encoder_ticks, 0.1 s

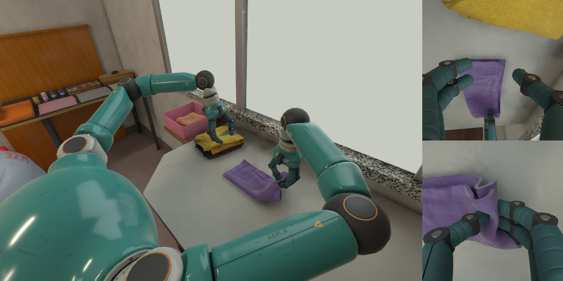R joints 122 58 -74 86 -81 92 -32, 586 -131 67, -1 5 -100, -4 -100 -5, 4, tips 0 -12 144, 12 9 145, -12 10 145. L joints 130 72 -81 94 -68 76 48, 583 143 125, 9 -31 -95, 99 -2 10, 49, tips 0 34 145, 12 -33 146, -12 -32 146. Torso joints 275. Base. Camera 105 -401 598, 50 66 -56, 77 -64 -8
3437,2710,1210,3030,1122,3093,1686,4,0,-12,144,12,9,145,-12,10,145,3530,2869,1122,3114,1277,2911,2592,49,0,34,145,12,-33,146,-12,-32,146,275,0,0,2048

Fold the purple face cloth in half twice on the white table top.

3460,2683,1210,3010,1124,3116,1695,0,0,-5,141,12,3,143,-12,6,144,3530,2869,1122,3114,1278,2911,2592,49,0,34,145,12,-33,146,-12,-32,146,275,0,0,2048
